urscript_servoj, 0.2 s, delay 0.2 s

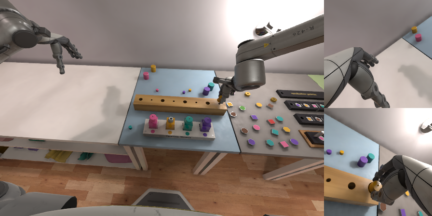R joints 118 61 -130 116 -119 49 -72, 584 -252 96, 0 0 -100, 96 -29 0, 22, tips 15 29 134, 26 68 135, 7 67 136, -11 43 65. L joints 34 78 -14 118 68 -82 41, 608 441 235, 0 0 -100, -100 0 0, 104, tips 9 10 133, 25 -112 135, 6 -113 135, -11 -113 131. Torso joints 625. Base. Camera 132 7 539, 64 5 -77, 7 -100 0
servoj([2.0516, 1.0560, -2.2764, 2.0163, -2.0831, 0.8591, -1.2541]) # right
rq_move(201) # right
set_thumb([0.015, 0.029, 0.134]) # right
set_index([0.026, 0.068, 0.135]) # right
set_middle([0.007, 0.067, 0.136]) # right
set_ring([-0.011, 0.043, 0.065]) # right
servoj([0.6016, 1.3664, -0.2404, 2.0630, 1.1886, -1.4365, 0.7110]) # left
rq_move(0) # left
set_thumb([0.009, 0.010, 0.133]) # left
set_index([0.025, -0.112, 0.135]) # left
set_middle([0.006, -0.113, 0.135]) # left
set_ring([-0.011, -0.113, 0.131]) # left
set_torso([0.625])
set_base([0.000, 0.000, 0.0000])

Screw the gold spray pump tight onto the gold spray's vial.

servoj([2.1573, 1.0425, -2.2434, 2.0949, -1.9983, 0.8860, -1.2961]) # right
rq_move(238) # right
set_thumb([0.016, 0.047, 0.129]) # right
set_index([0.024, 0.060, 0.132]) # right
set_middle([0.006, 0.058, 0.132]) # right
set_ring([-0.011, 0.045, 0.061]) # right
servoj([0.6021, 1.3658, -0.2408, 2.0619, 1.1884, -1.4363, 0.7104]) # left
set_base([0.000, 0.000, -0.0002])
